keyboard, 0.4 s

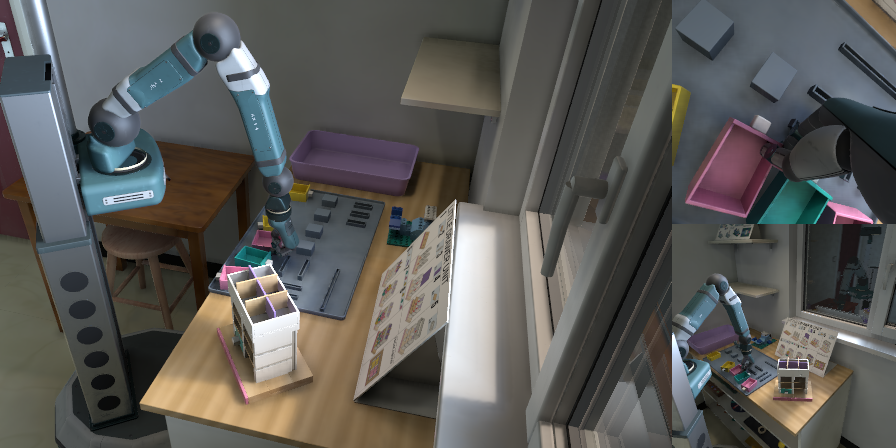R -134 919 1204, -55 80 24, 74 60 -32, 0, tips 34 52 119, 20 50 123, 6 41 64. Base. Camera 948, 3 56 83, 100 -5 0

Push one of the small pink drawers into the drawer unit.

> a9 r47 s22 e11 j1
